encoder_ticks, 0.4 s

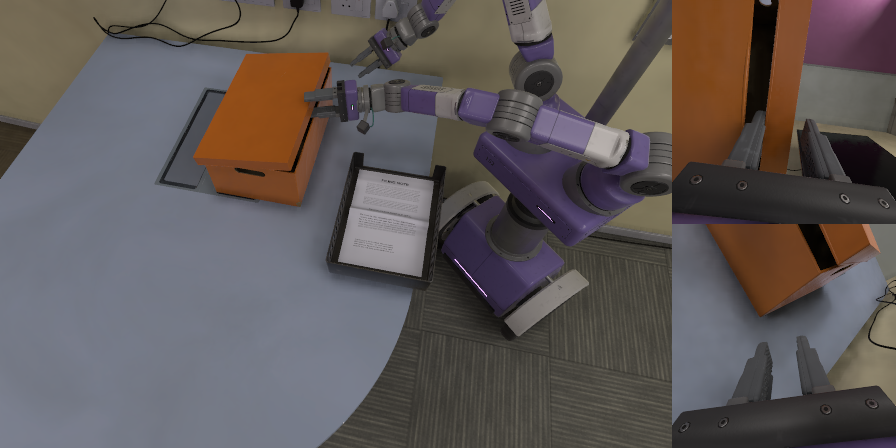R joints 38 8 -31 130 118 32 -32, 304 -556 863, 69 -35 -63, 24 -71 66, 30. L joints -46 86 21 52 34 -46 -155, 537 -435 939, 86 -51 -9, 4 -11 99, 42. Torso joints 106. Camera 926 324 1769, -26 -44 -86, -84 54 -2
2480,2138,1700,3525,3390,2415,1682,30,1527,3026,2292,2642,2434,1530,287,42,106

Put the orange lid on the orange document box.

2480,2138,1700,3525,3390,2415,1681,30,1539,2996,2296,2707,2431,1504,315,42,106
